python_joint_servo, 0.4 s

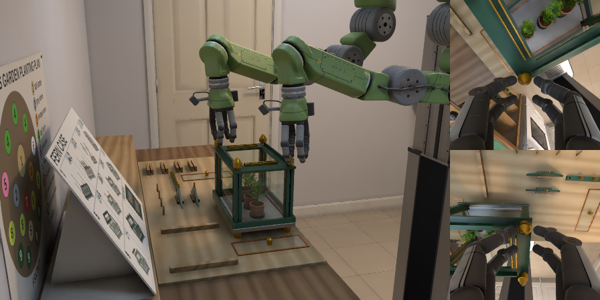R joints -14 48 24 37 119 150 -140, 640 -54 227, -9 -1 -100, 5 -100 0, 28, tips 18 -22 146, 18 22 146, -18 21 147, -18 -21 146. L joints -4 -10 93 29 64 -156 128, 503 177 226, -7 5 -100, -54 -84 0, 27, tips 18 21 147, 18 -22 146, -18 -21 146, -18 21 147. Torso joints 842. Base. Camera 942 1194 550, -23 -93 -27, -97 24 -1
right.servo_j([-0.246, 0.831, 0.414, 0.653, 2.078, 2.617, -2.446])
right.gripper.move(0.028)
right.move_thumb(0.018, -0.022, 0.146)
right.move_index(0.018, 0.022, 0.146)
right.move_middle(-0.018, 0.021, 0.147)
right.move_ring(-0.018, -0.021, 0.146)
left.servo_j([-0.076, -0.178, 1.627, 0.504, 1.125, -2.730, 2.228])
left.gripper.move(0.027)
left.move_thumb(0.018, 0.021, 0.147)
left.move_index(0.018, -0.022, 0.146)
left.move_middle(-0.018, -0.021, 0.146)
left.move_ring(-0.018, 0.021, 0.147)
torso.move(0.842)
base.move(0.000, 0.000, 0.000)

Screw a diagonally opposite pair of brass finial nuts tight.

right.servo_j([-0.249, 0.837, 0.392, 0.663, 2.048, 2.602, -2.936])
right.move_thumb(0.019, -0.021, 0.146)
left.servo_j([-0.071, -0.178, 1.646, 0.459, 1.140, -2.695, 2.702])
left.move_thumb(0.018, 0.022, 0.147)
left.move_middle(-0.018, -0.022, 0.146)
torso.move(0.845)
